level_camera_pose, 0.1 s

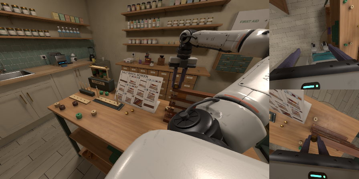R 256 243 496, 0 100 0, 97 0 -22, 29. L -299 35 -33, 0 100 0, 46 0 89, 128. Base. Head -63 29. Camera 527, 0 48 88, 100 0 0
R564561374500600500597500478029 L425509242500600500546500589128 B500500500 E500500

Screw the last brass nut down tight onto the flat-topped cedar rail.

R564561374500600500577500436000
